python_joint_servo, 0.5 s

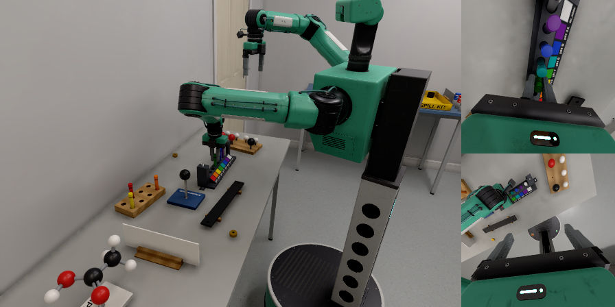R joints 123 17 -92 96 -58 95 -101, 487 8 475, 0 0 -100, 0 -100 0, 110. L joints 96 35 -121 101 90 -62 -7, 569 179 76, 0 0 -100, -95 -31 0, 16. Torso joints 672. Base. Camera -215 1117 722, 53 -72 -45, -80 -60 2
right.servo_j([2.151, 0.304, -1.605, 1.668, -1.008, 1.655, -1.763])
right.gripper.move(0.110)
left.servo_j([1.683, 0.610, -2.113, 1.764, 1.568, -1.085, -0.123])
left.gripper.move(0.016)
torso.move(0.672)
base.move(0.000, 0.000, 0.000)

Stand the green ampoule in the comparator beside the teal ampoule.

left.servo_j([1.681, 0.610, -2.112, 1.762, 1.569, -1.084, -0.126])
left.gripper.move(0.032)
